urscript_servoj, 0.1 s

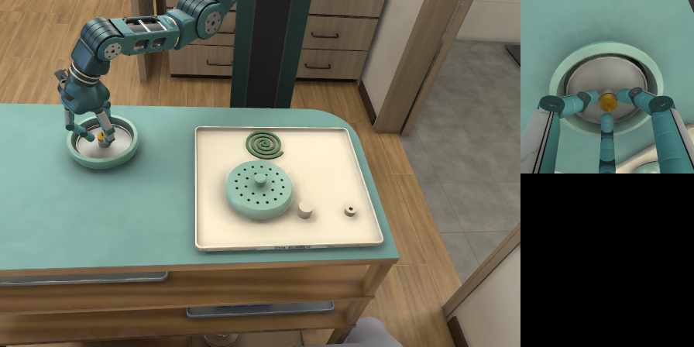R joints 35 49 57 -15 -77 -148, 546 -349 865, -1 12 -99, -40 91 12, 31, tips 0 -22 153, 21 12 153, -22 13 151. Torso joints 627. Base. Camera 1270 21 1609, -67 1 -74, -10 99 10
servoj([0.6177, 0.8520, 1.0023, -0.2686, -1.3399, -2.5901])
rq_move(201)
set_thumb([0.000, -0.022, 0.153])
set_index([0.021, 0.012, 0.153])
set_middle([-0.022, 0.013, 0.151])
set_torso([0.627])
set_base([0.000, 0.000, 0.0000])

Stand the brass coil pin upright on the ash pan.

servoj([0.6157, 0.8512, 1.0386, -0.2684, -1.3696, -2.6019])
rq_move(139)
set_thumb([0.000, -0.042, 0.152])
set_index([0.036, 0.021, 0.153])
set_middle([-0.042, 0.024, 0.152])
set_base([0.000, 0.000, 0.0004])
